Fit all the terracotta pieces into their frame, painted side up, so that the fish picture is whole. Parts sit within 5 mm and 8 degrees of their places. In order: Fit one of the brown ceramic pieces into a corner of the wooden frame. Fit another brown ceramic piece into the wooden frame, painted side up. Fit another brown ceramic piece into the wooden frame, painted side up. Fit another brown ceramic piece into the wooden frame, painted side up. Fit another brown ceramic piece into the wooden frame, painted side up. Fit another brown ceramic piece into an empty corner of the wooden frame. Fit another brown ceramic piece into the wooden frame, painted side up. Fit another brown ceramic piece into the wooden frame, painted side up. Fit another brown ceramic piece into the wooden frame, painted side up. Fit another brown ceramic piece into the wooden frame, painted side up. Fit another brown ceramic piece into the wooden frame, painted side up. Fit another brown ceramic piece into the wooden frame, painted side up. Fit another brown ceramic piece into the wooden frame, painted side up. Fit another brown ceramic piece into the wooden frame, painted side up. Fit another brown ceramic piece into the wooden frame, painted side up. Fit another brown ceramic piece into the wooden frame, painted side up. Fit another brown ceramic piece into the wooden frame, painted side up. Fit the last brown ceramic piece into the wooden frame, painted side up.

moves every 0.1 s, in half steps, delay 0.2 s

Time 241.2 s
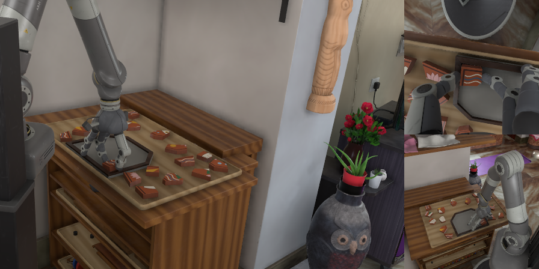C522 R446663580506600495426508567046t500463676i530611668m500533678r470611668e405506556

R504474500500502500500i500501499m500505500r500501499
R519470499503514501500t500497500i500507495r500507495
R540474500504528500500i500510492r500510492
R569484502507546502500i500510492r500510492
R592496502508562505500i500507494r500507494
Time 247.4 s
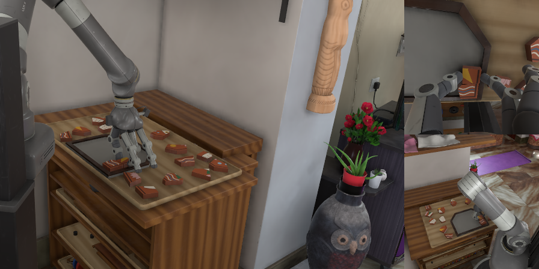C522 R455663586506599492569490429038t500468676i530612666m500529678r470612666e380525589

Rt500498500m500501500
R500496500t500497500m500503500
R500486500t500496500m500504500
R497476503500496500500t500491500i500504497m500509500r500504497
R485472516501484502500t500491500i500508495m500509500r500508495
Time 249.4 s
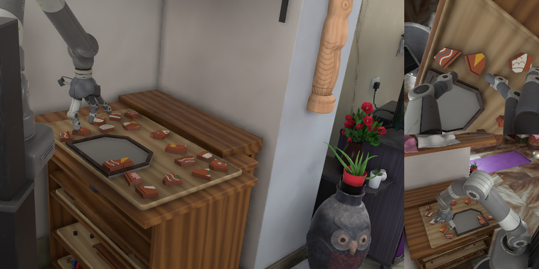C522 R408658644502600503531497595061t500457676i530623659m500541679r470623659e374518581

R500508500
hold
hold
hold
hold
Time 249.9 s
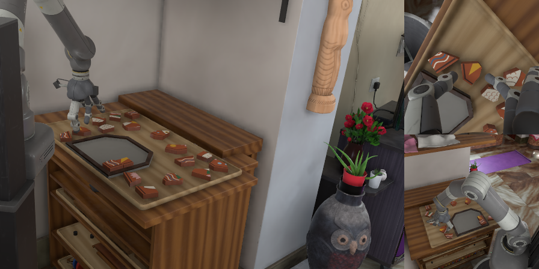C522 R405661647501600504520496598061t500457676i530622659m500541679r470622659e375520583

hold
R500510500t500504500i500502498m500495500r500502498
R500522500t500505500m500494500
R500522500t500505500
R500514500t500505500m500494500
R500506500t500505500m500494500
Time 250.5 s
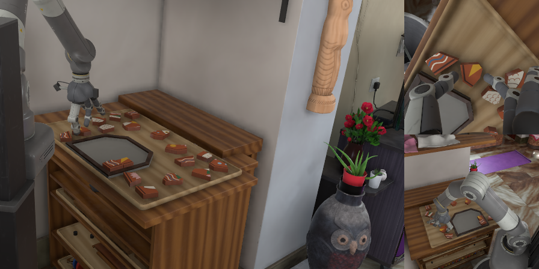C522 R406664647501600504521496598054t500460676i530622660m500537679r470622660e375521584

Rt500506500m500494500
Rt500506500m500494500
Rt500502499m500497499
Rt500503499i500501499m500494498r500501499
Ri500498501r500498501
R500498500t500505499i500497502m500493498r500497502
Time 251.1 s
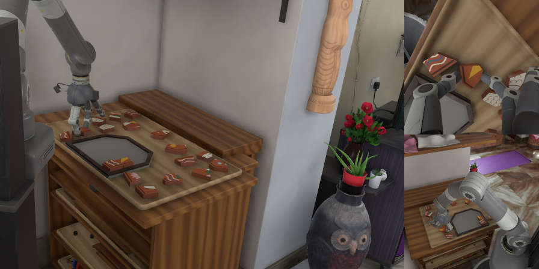C522 R406665647501600504521496598044t500465676i530621660m500531679r470621660e375522586

R500488500i500498502r500498502
R501478497500498500500
R509464490500496500500
R522456479498490501500
R547464459498482501500i500501499r500501499
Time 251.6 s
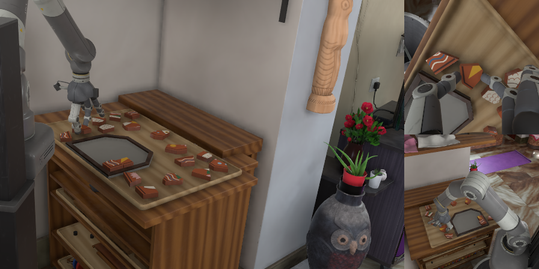C522 R406662646501600504520496598043t500465676i530615665m500531678r470615665e375521584

R570478442497474499500
R583492429495468498500
R587498423495464498500
R589500422496464500500e547488478
R591500422494464500500
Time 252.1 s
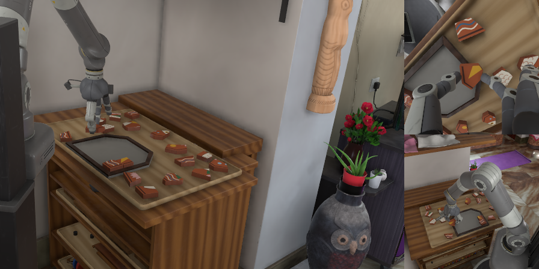C522 R422655632501600502497498600043t500465676i530613667m500531678r470613667e384513575

R589500422494464500500
R589500422496464500500
R589498424496464500500
R586500426496466500500
R576504434496470500500
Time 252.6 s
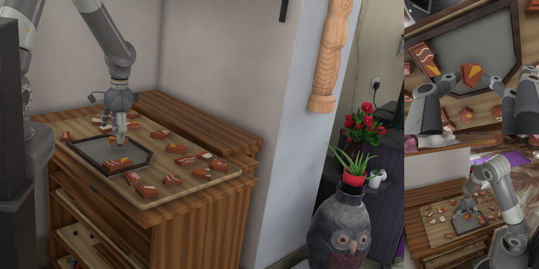C522 R447655610501600499462502593043t500465676i530613667m500531678r470613667e399510569

R561504446496474500500
R539506466497484499500
R518506485497494499500
R505506496
R502504499
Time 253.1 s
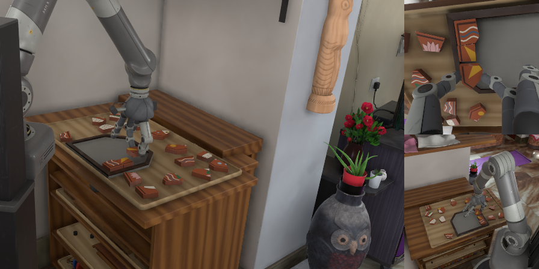C522 R464656596501600496442504582043t500465676i530613667m500531678r470613667e410511565

R500502500
R500502500
hold
hold
hold
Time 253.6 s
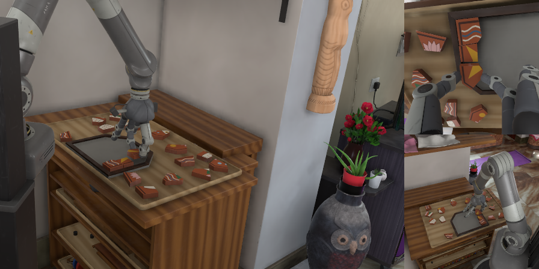C522 R464657596501600495442505581043t500465676i530613667m500531678r470613667e411511566

R499502503499500498500
R497506503497500497500
R498514501
R500520500
R502518499
R500512500
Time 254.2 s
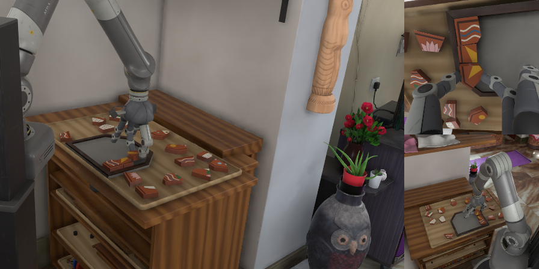C522 R464660596503600494442507581043t500465676i530613667m500531678r470613667e410512568

R499508496
R500504494
hold
hold
R500500500
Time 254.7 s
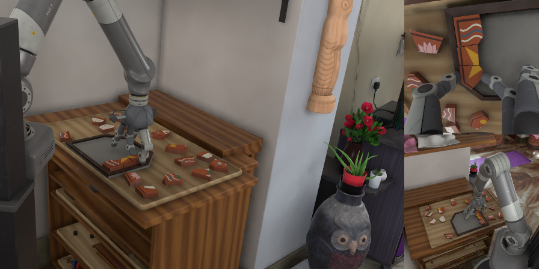C522 R464662595503600494442507581043t500465676i530613667m500531678r470613667e412514569

hold
Rt500503499i500502498m500495499r500502498
Rt500501500i500501499m500498500r500501499
R500498500t500499500i500501500m500501500r500501500
Rt500498500m500502500
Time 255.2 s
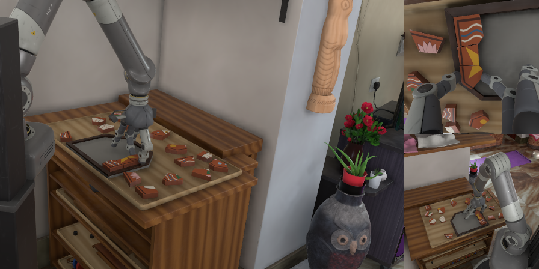C522 R464662595503600494442507581043t500465676i530612668m500531678r470612668e412514569

R500496500t500496500m500503500
R502486499t500494500i500504497m500507500r500504497
R504476500t500496500i500508494r500508494
R516470503502502499500i500509493r500509493
R537472508503504501500i500508493r500508493
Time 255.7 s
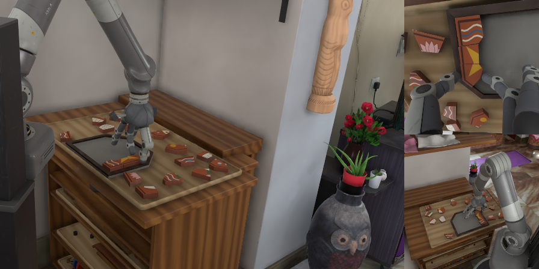C522 R464660595503600494442507581052t500460676i530614666m500536679r470614666e412513568

R564484512503508503500
R585496518505512502500i500503497r500503497
R597502520507514502500i500505496r500505496e553532521
R599502519508514504500e557538522
R599504519508514504500
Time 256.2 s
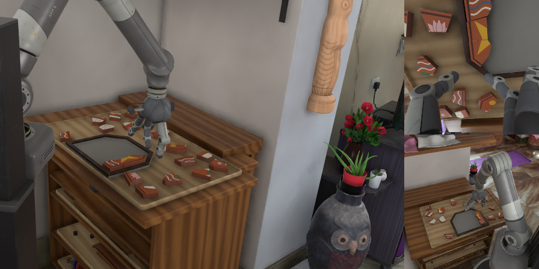C522 R480656599501600497448503585056t500459676i530620661m500539679r470620661e417514568

R594506517507512502500i500501499r500501499
R571512514506508500500
R548516510504506500500
R525516504502504499500
R509514501
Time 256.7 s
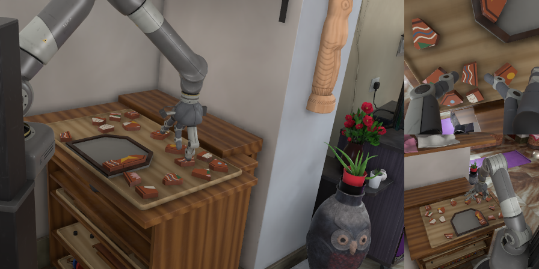C522 R503658603498600503458497591056t500459676i530625657m500539679r470625657e433525572

R501508502
hold
R498502501
hold
hold
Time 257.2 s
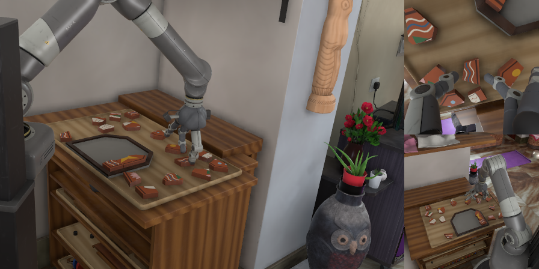C522 R506660604498600503459496591056t500459676i530625657m500539679r470625657e436529573

hold
R500510500t500506500m500494500
R499520498
R499520498m500494500
R500514500t500506500m500494500
R500508500t500506500m500494500
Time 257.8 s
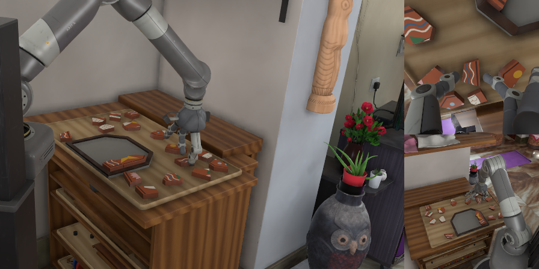C522 R506663604498600503459496591049t500462676i530625657m500535679r470625657e437530574

Rt500506500m500494500
Rt500501499m500498499
Rt500503499i500497502m500494498r500497502
Ri500494505r500494505
Rt500504499i500493506r500493506
R500498500i500493506r500493506
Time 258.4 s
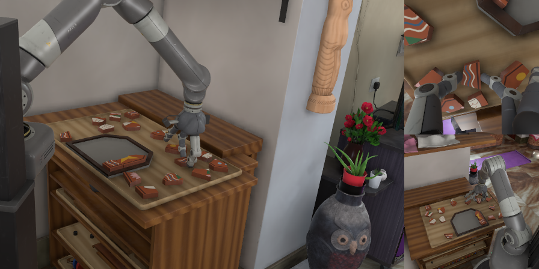C522 R506665604498600503459496591039t500467676i530624658m500530678r470624658e437531574

R500488500i500492506r500492506
R497476499500498500500i500495503r500495503
R484464497500490500500
R466458494500476500500i500497502r500497502
R434466488498452501500
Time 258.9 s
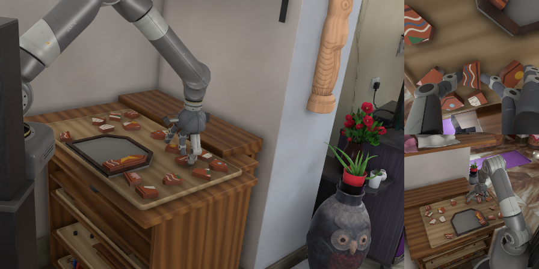C522 R505662604498600503458496591039t500468676i530613666m500529678r470613666e436529574

R403480480499432503500
R385492476499418503500
R376496476499410503500e451454460
R372500477500408504500e452460462
R372500477498408505500
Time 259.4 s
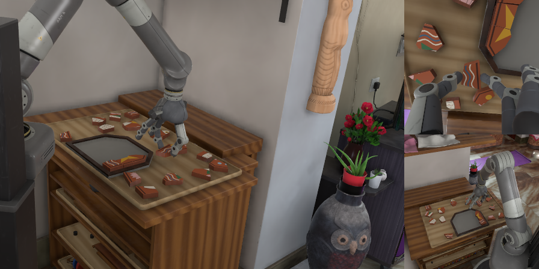C522 R485655599497600502419496559039t500468676i530610668m500529678r470610668e426516564

R373500474498408507500
R375500474501412508500
R391502476500422506500
R413504483500438506500e482486475
R445506490500460506500e500494483
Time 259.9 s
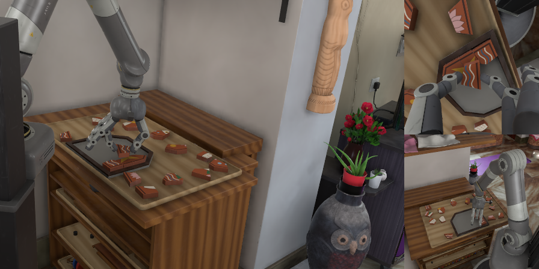C522 R450655593493600497403493475039t500468676i530610668m500529678r470610668e414507553

R476506494501482504500e508500493
R493506498501494502500e510502498
R498506501e513504500
R501504502e510504498
R500502500e508502499
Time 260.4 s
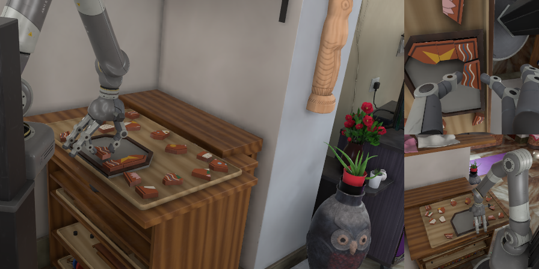C522 R436657590492600495418491444039t500468676i530610668m500529678r470610668e412505549

Re506500498
hold
hold
R500502500501500502500
R501508502
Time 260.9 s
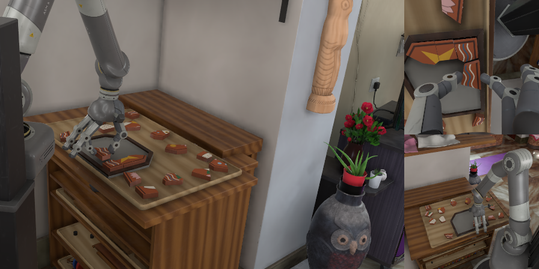C522 R436657590492600495418491444039t500468676i530610668m500529678r470610668e414505548

R501516502e518508504
R500520500e523510504
R499516498e521508505
R499510498e516506503
R499506498e510504498
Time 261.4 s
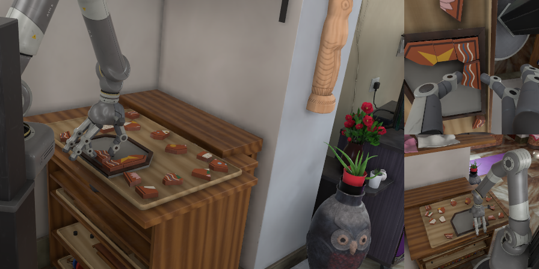C522 R436661590491599495418490444039t500468676i530610668m500529678r470610668e417507549

R500504496e507504495
hold
R499500498
hold
hold
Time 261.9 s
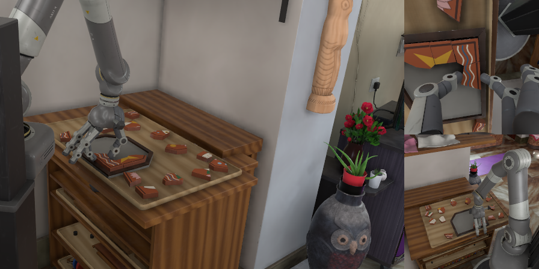C522 R436663589491599496418490444039t500468676i530610668m500529678r470610668e420508549

Rt500503499m500496499
R500498500t500501500m500499500
Rt500499500m500501500e510500492
R500496500t500497500m500502500
R500486500t500496500m500503500
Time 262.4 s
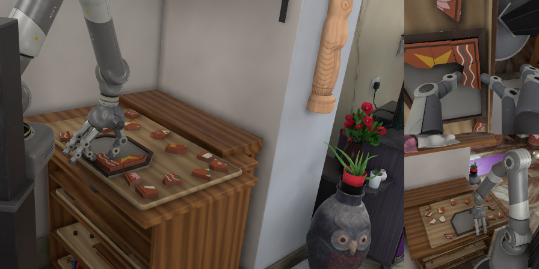C522 R436662589491600496418490444039t500467676i530610668m500530678r470610668e420508549

R500476504t500494500i500502499m500506500r500502499
R503470520t500487500i500508494m500513500r500508494
R507472542t500486500i500511492m500514500r500511492
R509484571500500500500t500489500i500510492r500510492
R512496596501500497500i500507494r500507494
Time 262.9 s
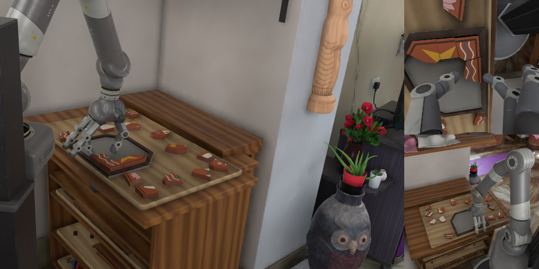C522 R437657592491600496418490444057t500459676i530614665m500539678r470614665e419506546

R517500611i500504496r500504496
R517500615501502497500
R517500615
R517502615503500497500i500501499r500501499
R516502613503500497500
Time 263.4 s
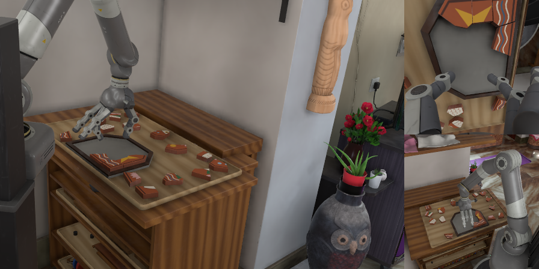C522 R441656620493600496417491445073t500451676i530624657m500547678r470624658e424512558

R516504613
R517508615503500497500
R516512613
R514514608503502497500
R514514595502502495500
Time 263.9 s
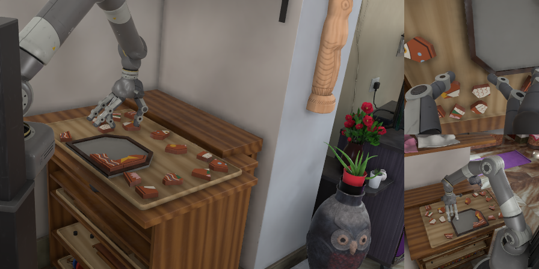C522 R445657652494600496417493445073t500451676i530624657m500547678r470624657e429526577

R510512569
R506510540
R504506518
hold
hold
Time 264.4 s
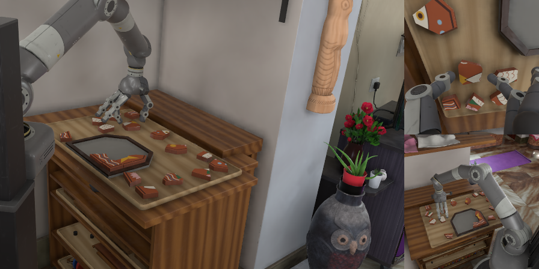C522 R448660671496600497416495446073t500451676i530624657m500547678r470624657e429541591

hold
hold
R500512500t500504500m500496500
R500522500t500505500m500495500
R500522500m500495500
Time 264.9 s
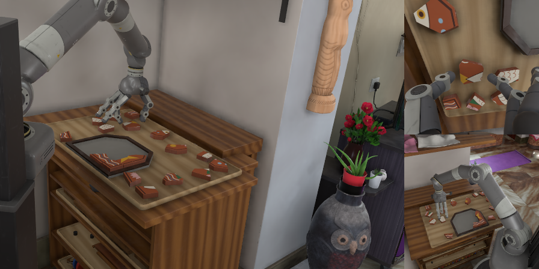C522 R448661672497600498416496446073t500451676i530624657m500547678r470624657e429541591

R500514500t500505500m500495500
Rt500505500m500495500
R500502500t500505500m500494500
Rt500505500m500494500
Rt500505500m500499500
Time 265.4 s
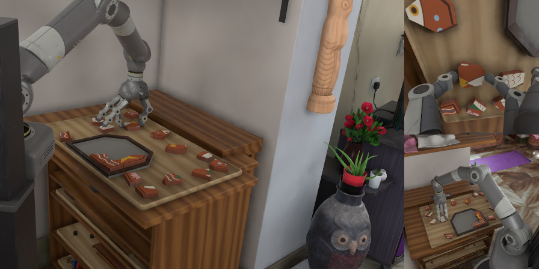C522 R448665672497600498416496446059t500457676i530624657m500540679r470624657e430543592

Rt500503499i500499501m500496499r500499501
Rt500503499i500496504m500494498r500496504
R500498500t500503499i500494505m500492498r500494505
R500488500t500504499i500492506r500492506
R499476496i500492506m500494499r500492506
R498464484499508498500i500493505r500493505
R498454465499520498500
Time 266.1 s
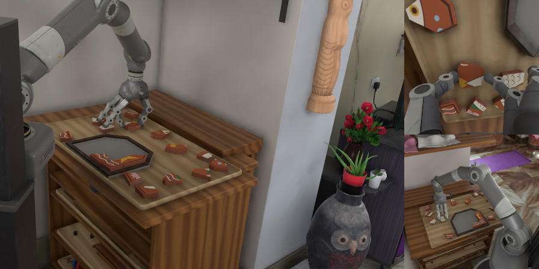C522 R448664672497600498416496446055t500459676i530618662m500537678r470618662e430543592

R498460430496540495500i500494504r500494504
R498472396493558494500
R495486376493570492500
R496494367494576489500
R494500364493576488500
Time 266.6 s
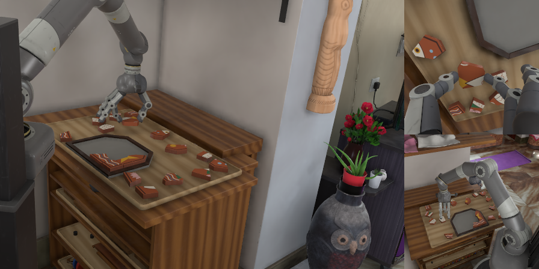C522 R448655657499600496404498472055t500459676i530610668m500537678r470610668e425529582

R496500363493576488500
R497498365495578487500
R496498369497574486500
R496502384497566486500
R497504405498554490500
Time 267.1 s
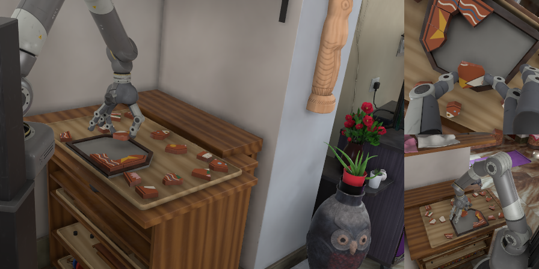C522 R447654619506599491411509544055t500459676i530609669m500538678r470609669e413512567

R497506441498532494500
R500506472497516497500
R500506494
R500506500
R500504500
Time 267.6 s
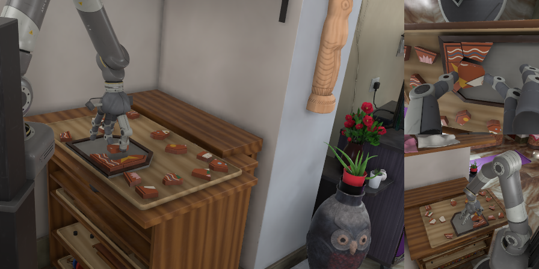C522 R446655598509599487438516576055t500459676i530609669m500538678r470608669e407507559

R500502500
hold
hold
R500514500
R498528501497498499500
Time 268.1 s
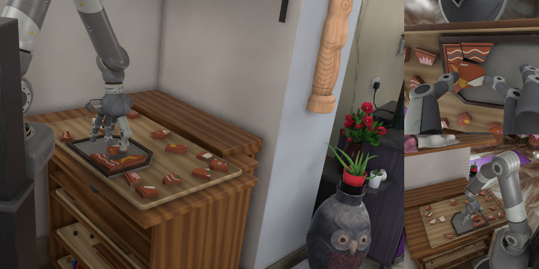C522 R446656597509599486438517576055t500459676i530609669m500538678r470608669e407508560

R498526501
R500514500
R501504497
R501500497
R501500497
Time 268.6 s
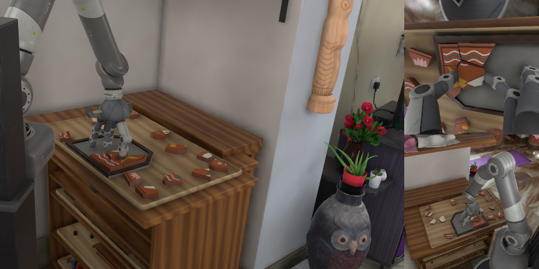C522 R446662597510598485437518576055t500459676i530609669m500538678r470608669e408510565

R500498496
R501498497
hold
hold
R500500500
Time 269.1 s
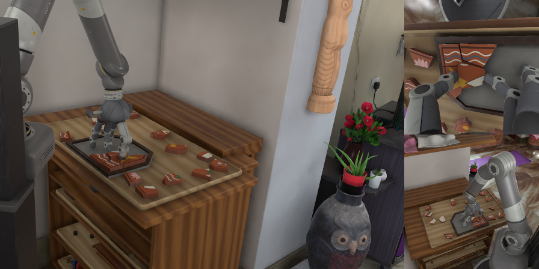C522 R446661597510598485437518576055t500459676i530609669m500538678r470608669e408510564

Rt500503499m500495499
Rt500501500m500498500
R500498500t500499500m500501500
Rt500498500m500502500
R500496500t500496500m500503500
R500486500i500504498m500505500r500504498
R500476504i500510493m500504500r500510493
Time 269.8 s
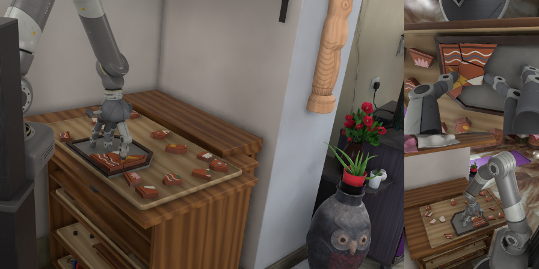C522 R446661597510598485437518576058t500458676i530609669m500539678r470608669e408510564

R499476522i500512491r500512491
R500480545503498501500i500510492r500510492
R499488579503496503500i500507494r500507494
R500496604504496505500
R500502621507496506500i500503498r500503498
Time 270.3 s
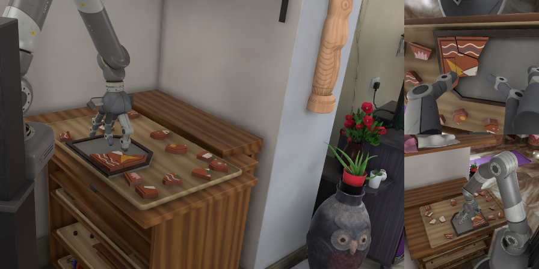C522 R446656604510599486436517575065t500455676i530621660m500543678r470621660e407509562

R498500627507496506500
R498498627506494504500
R498500629508494504500
R500502628508494505500
R502502627508494505500
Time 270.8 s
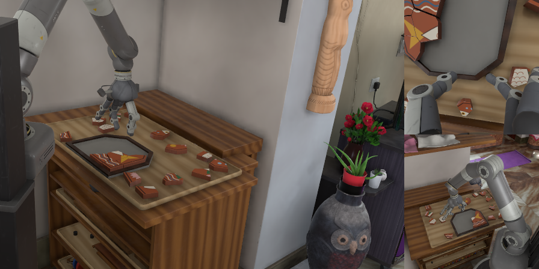C522 R446656638505599491432510573065t500455676i530625657m500543678r470625657e412518577

R500504628508494505500
R500506626508494504500
R499510624508496504500
R500512621508496504500
R501512606508496504500
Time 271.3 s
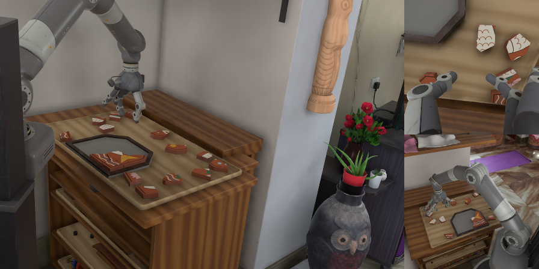C522 R446657673501600497428503570065t500455676i530625657m500543678r470625657e416536593

R500512594508496504500
R501510578507496502500
R502510557
R501508532504498500500
R500504513
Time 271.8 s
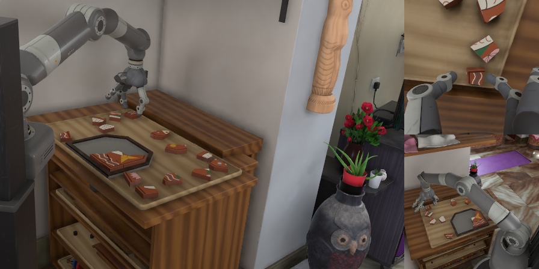C522 R445660699497600501426497567065t500455676i530625657m500543678r470625657e418561607

R501500504
hold
hold
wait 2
R500508500t500503500m500497500
R500516500t500505500m500495500
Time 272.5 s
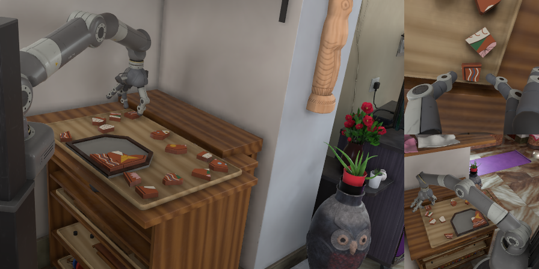C522 R445661702497600503425496566065t500455676i530625657m500543678r470625657e418566609

R500518500m500495500
R500514500t500505500m500495500
R500510500t500505500m500495500
R500506500t500505500m500495500
Rt500505500m500495500
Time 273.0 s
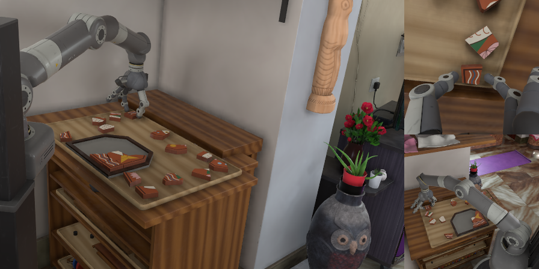C522 R445664702497600503425496566056t500459676i530625657m500538678r470625657e418568610

Rt500505500m500495500
R500500500t500505500m500495500
Rt500505500m500495500
Rt500502499i500499501m500496499
Rt500502499i500497503m500495498r500497503
